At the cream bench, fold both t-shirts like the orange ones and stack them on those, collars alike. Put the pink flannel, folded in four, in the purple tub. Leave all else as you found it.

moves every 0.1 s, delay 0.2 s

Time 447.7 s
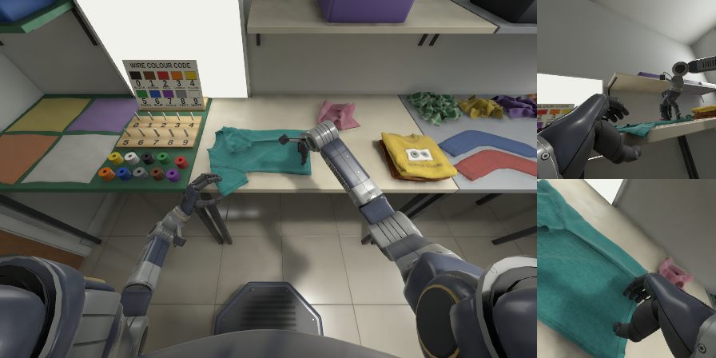C555 R533642379500600500500500600052t514514624i521580625m504581625r487581622l472582609e575612289 L457645343582527551500588453061t515491624i521415625m504416625r488415622l472413609e425627239 E500555

L500499499
Rt501500500
Rm501499500
L500497499
L500494499t500499500i500501500r500501500l500501500e505502499
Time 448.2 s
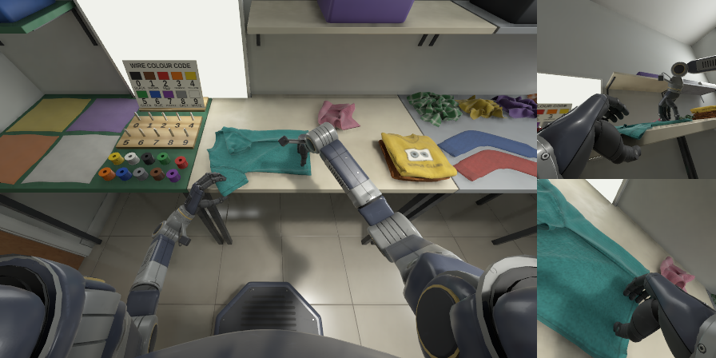C555 R533643379500600500500500600052t514514624i521580625m504581625r487581622l472582609e575612288 L460645344582527550500588453061t515491624i521415625m504416625r488415622l472413609e428628239 E500555

L501492499m500501500
L501492499m499500500r500502500l500501500
L501493499t500495500i500503500m500502500r500506500l500505500
L501493499t500498500m500503500r500502500l500502500
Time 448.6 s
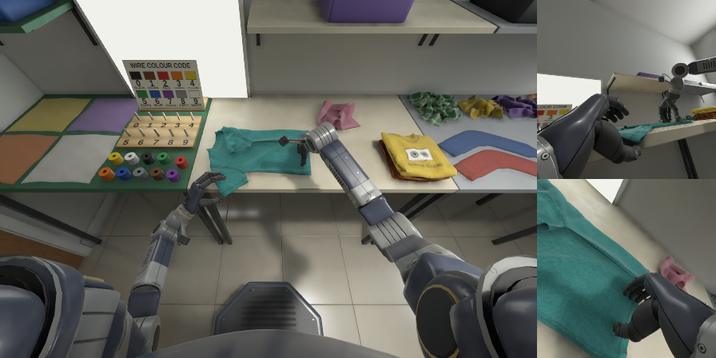C555 R533643379500600500500500600052t515514624i521580625m504580625r487581622l472582609e575612288 L460643344582527550500588453060t515491624i521416625m504416625r488415622l472414609e430628238 E500555

L501492499t500493500i500504500m500502500r500504500l500505500
L501492500t500498500i500503500m500503500r500501500l500501500
Rm499500499 L501492500t500496500m500501500r500505500l500504500
L501493500t500490499i500506500m500504500r500505500l500504500
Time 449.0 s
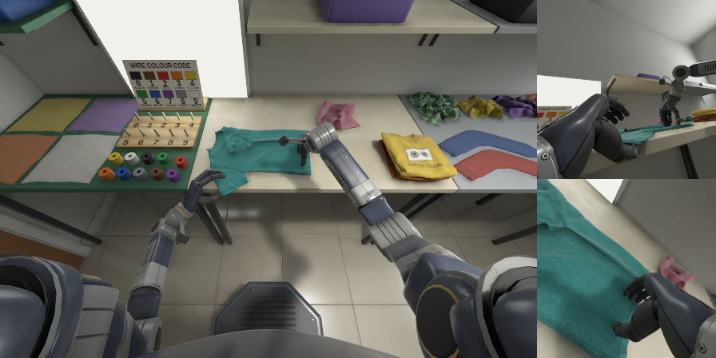C555 R533643379500600500500500600052t515514624i521580625m504580625r487581622l472582609e574612288 L460640344582527551500588453054t515487624i521419625m504418625r488419622l472418609e431629237 E500555

Rm499500500 Lt500496500i500505500m500505500r500504500
L501499499t500496500i500508500m500509500r500506500l500506500
Rm500500501 L501503497t500498500i500505500m500511500r500506500l500506500
L500506496t500493500i500508500m500508500r500509500l500509500
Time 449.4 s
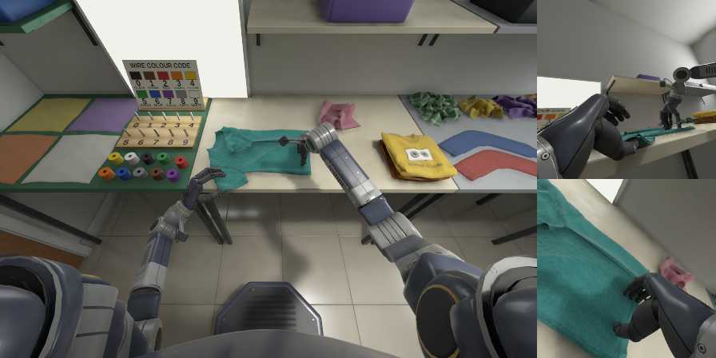C555 R532643379500600500500500600052t515514624i521580625m504580625r487581622l472582609e574612288 L460638344582527550500588453041t515479624i521424625m504422625r488425622l472422609e431629237 E500555

Rt500499501m501500500 L500506495t500490500i500511500m500511500l501511500
L500506495t500497500i500505500m500505500r500506499l501505500
L501506495t500497500i500505500m500505500r500506499l500505500
L500505496t500497500i500505500m500505500r500506500l500505500
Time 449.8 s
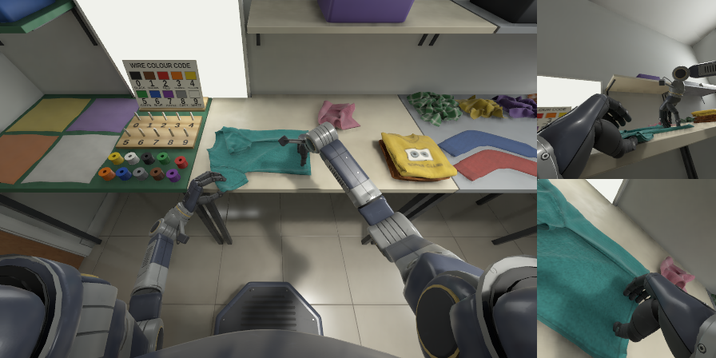C555 R533643379500600500500500600052t515513624i521580625m504580625r487581622l472582609e575612288 L460640343582527551500588453025t515473624i521434625m504434625r488434622l472433609e432629237 E500555

L500503497m500505500
Lt500496500i500506500m500505500r500505500l500505500
Rt501500499 Lt500495500i500505500m500505500r500505500l500505500
Li500506500m500505500r500505500l500505500
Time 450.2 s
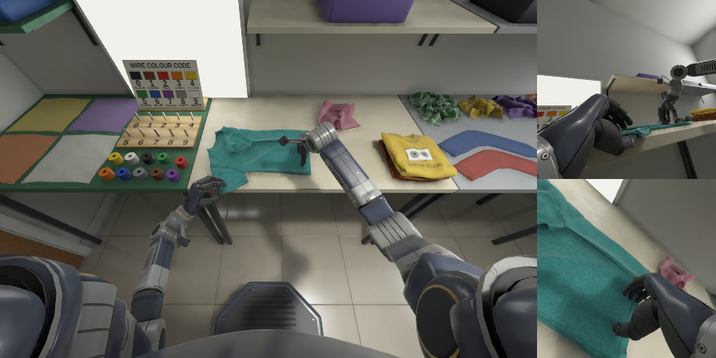C555 R532643379500600500500500600052t515513625i521580625m504580625r487581622l472582609e574612288 L460642342582527551500588453014t515469624i521441626m504441626r488440622l472439609e433629236 E500555

Lt500495500i500506500m500506500r500505500l500505500
Lt500495500i500506500m500506500r500505500l500505500
Lt499495500i500507499m500506500r500505500l500505500
Rm499500500 Lt500494499m500505499r500505500l501504500
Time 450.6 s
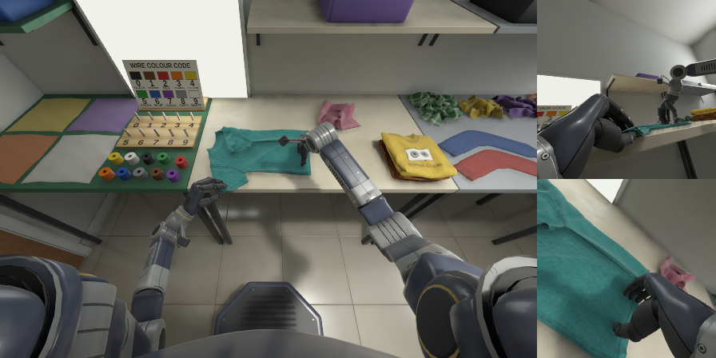C555 R533643379500600500500500600052t515513624i521580625m504580625r487581622l472582609e574612288 L460642342582527550500588453003t516464624i521447626m504447626r488446622l472445609e433629236 E500555

Lt500496499i500503499m500503499
Rt499500500 Lt501486495i499508497m501505497
Lt502477492i498512495m501507496
Lt502472489i498515494m501509495l500501500
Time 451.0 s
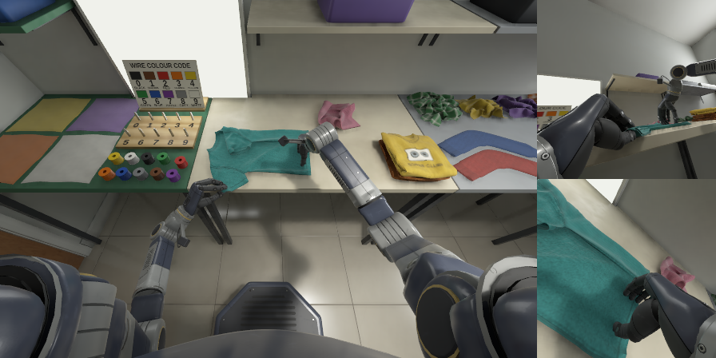C555 R532643379500600500500500600052t515513624i521580625m503580625r487581622l472582609e574612288 L460642342582527551500588453000t516465625i521450626m504451626r488452622l473450609e433629236 E500555

hold
Rm501500500
hold
hold
hold
hold
Rt500500501m500501501
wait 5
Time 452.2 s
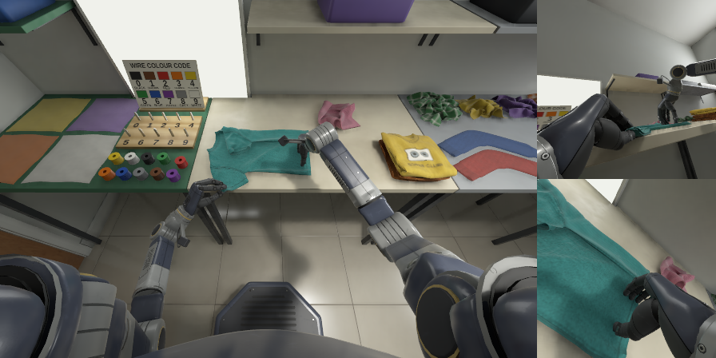C555 R532643379500600500500500600052t515514625i521580625m504580625r487581622l472582609e574612288 L460642342582527551500588453000t514464625i518449626m504451626r488452622l472451610e433629236 E500555

hold
Rt500500499m499500499
hold
hold
hold
hold
hold
hold
Rm501500500
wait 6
Le511502503
Le522503506
Le523503507
Le518502506
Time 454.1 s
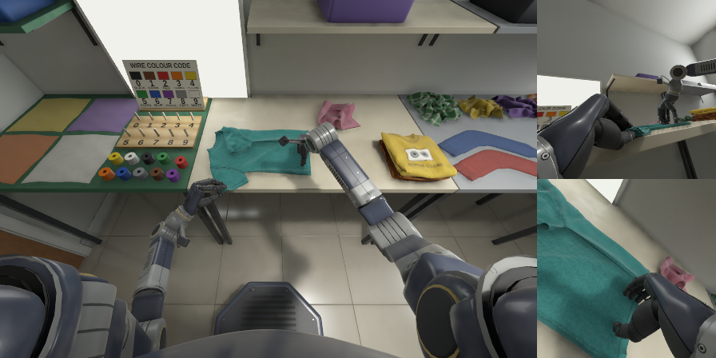C555 R533643379500600500500500600052t515513624i521580625m504580625r487581622l472582609e575612288 L460642342582527551500588453000t514464625i518449626m504451626r488452622l472451610e435629237 E500555

Le513502505
Le509501504
hold
Le505500503
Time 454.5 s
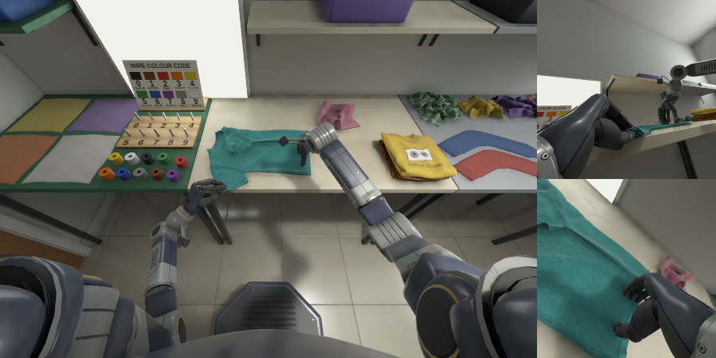C555 R532643379500600500500500600052t515513624i521581625m504580625r487581622l472582609e574612288 L460642342582527551500588453000t514464625i518449626m504451626r488452622l473451610e444630239 E500555

hold
hold
Rt500500501
Le503500502
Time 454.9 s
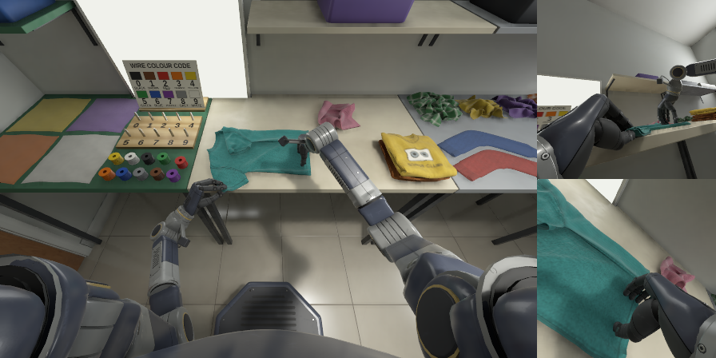C555 R532643379500600500500500600052t515513624i521581625m504580625r487581622l472582609e574612288 L461642342582527550500588453000t514464625i518449626m504451626r488452622l473451610e446631241 E500555

hold
hold
hold
hold
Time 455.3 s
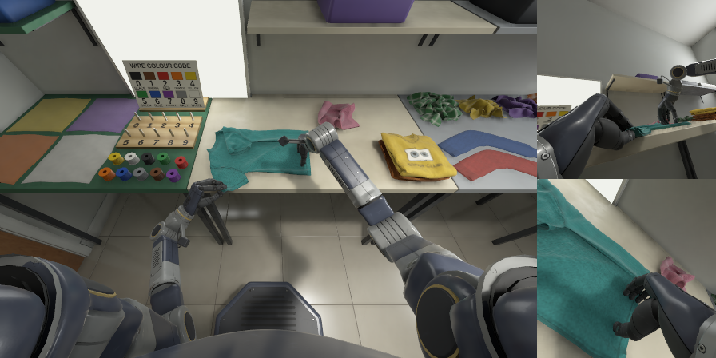C555 R532643379500600500500500600052t515514625i521581625m504580625r487581622l472582609e574612288 L460642342582527550500588453000t514464625i518449626m504451626r488452622l473451610e447631241 E500555

Le503500502
R500500497t500499499 L500499497
R500500494 L501500493
R500500490 L500499490
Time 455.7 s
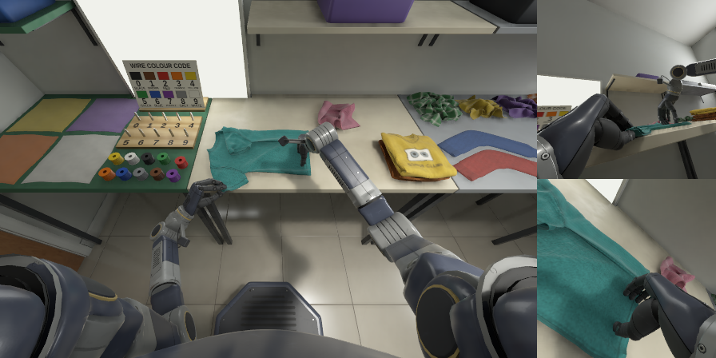C555 R532643379500600500500500600052t515514625i521581625m504580625r487581622l472582609e574612288 L460642342582527551500588453000t514464625i518449626m504451626r488452622l473451610e448631241 E500555

R500499487 L500499487
R500499484 L500499483
R500500482 L500499481
R500500482 L500498481
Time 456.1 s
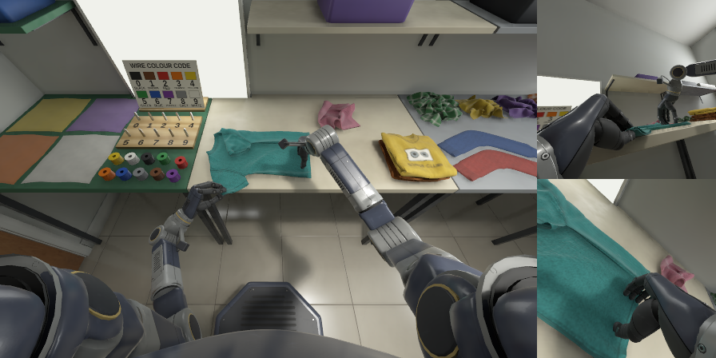C555 R532643375500600500500500600052t515513624i521581625m504580625r487581622l472582609e575614286 L460642338582527551500588453000t514464625i518449626m504451626r488452622l473451610e451630239 E500555

R500500482 L500498481
R500500481499500500500 L500499481e509498490
R500499481t500500501 L500499481
R500499482 L500499481
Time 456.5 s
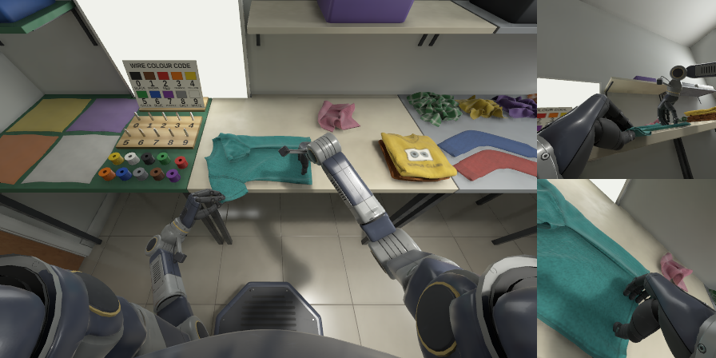C555 R532643368500600501500499600052t515513624i521581625m504580625r487581622l472582609e575618280 L460642330582527551500588453000t514464625i518449626m504451626r488453622l473451609e457629235 E500555

R501500482 L500499481
R500500484e501505488 L500499483
R500500486t500500499 L500499486
R500500490 L500499490
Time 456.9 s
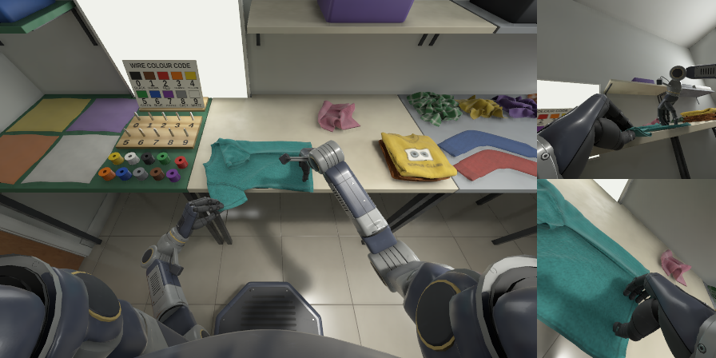C555 R532643360500600500500500600052t515513625i521581625m504580625r487581622l472582609e574621273 L460641322582527551500588453000t514464625i518449625m504451626r488453622l473451609e462628231 E500555

R500500493 L500499493
R499500496 L500500496
L500500498
hold
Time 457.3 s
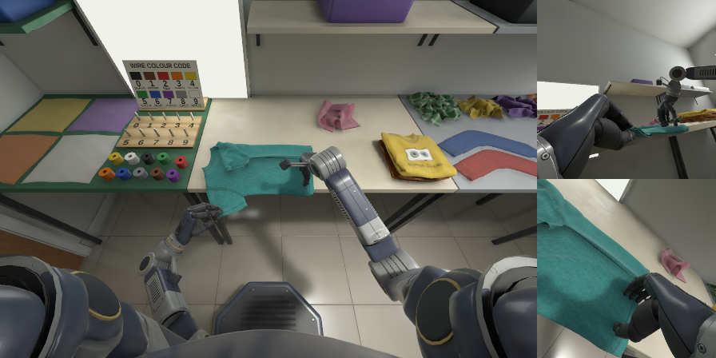C555 R532643355500600500500500600052t515514624i521581625m504580625r487581622l472582609e574623270 L460641317582527551500588453000t514464625i518449625m504451626r488453622l473451609e464627230 E500555

Ri499499500
Rm499500501
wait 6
Rm501500500
hold
hold
hold
hold
hold
